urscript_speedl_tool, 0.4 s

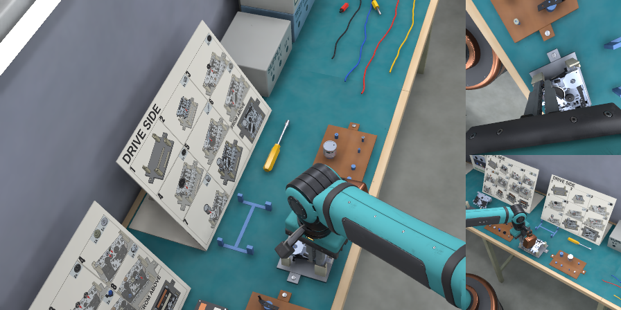R 45 1169 640, 0 100 0, -83 0 56, 6. Camera 2014, -8 79 61, 99 10 0

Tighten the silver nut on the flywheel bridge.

speedl(in_tool([0.000, 0.001, 0.000, -0.01, 0.00, 0.11]), a=5)
rq_move(241)
